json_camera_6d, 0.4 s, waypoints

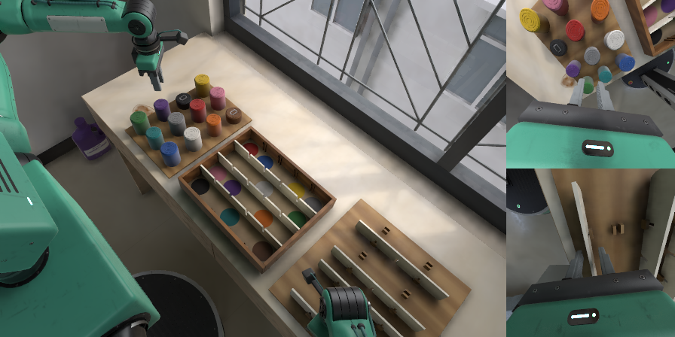R 168 376 826, -3 54 84, 73 -57 38, 31. L -274 -249 984, -2 54 84, -4 84 -54, 25. Base. Camera 935, 2 -53 -85
{"right": {"position": [0.168, 0.376, 0.826], "rotation": [-0.684, -0.626, 0.375, 0.729, -0.568, 0.382], "gripper": 0.031}, "left": {"position": [-0.274, -0.249, 0.984], "rotation": [0.999, 0.040, -0.003, -0.036, 0.843, -0.537], "gripper": 0.025}, "base": [0.000, 0.000, 0.000]}

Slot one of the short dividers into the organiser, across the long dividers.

{"right": {"position": [0.169, 0.378, 0.828], "rotation": [-0.684, -0.626, 0.375, 0.729, -0.569, 0.381], "gripper": 0.031}, "left": {"position": [-0.274, -0.249, 0.984], "rotation": [0.999, 0.040, -0.004, -0.036, 0.842, -0.538], "gripper": 0.025}, "base": [0.000, 0.000, 0.000]}
